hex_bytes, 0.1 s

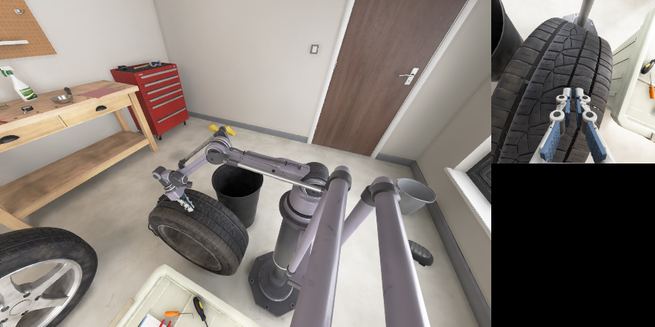R -288 721 502, 41 90 -15, -6 -13 -99, 6. Camera 1396, 0 64 76, 100 0 0

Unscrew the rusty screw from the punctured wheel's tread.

7F6803802876827741FFF
